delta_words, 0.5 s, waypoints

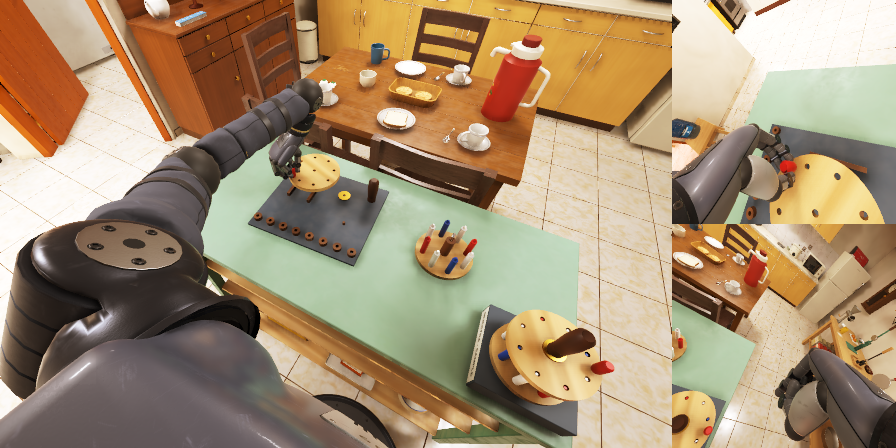R 515 267 127, 0 100 0, 63 0 78, 0, tips 21 44 80, 18 48 125, 6 44 75, -10 40 66, -23 39 60. L -122 547 611, 22 97 9, 90 -24 37, 9, tips 15 -35 124, 24 -62 125, 5 -58 124, -10 -41 56, -22 -41 51. Base. Head 39 52. Camera 673, 0 79 61, 100 0 0

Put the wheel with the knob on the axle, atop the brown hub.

R right 1 down 1 near 1t500500500i500500500m500499500r500500501l500499501 L right 50 up 30 near 20 cw 22 close 9t502477491i498514495m500507497r499499499l500500500 B500500500
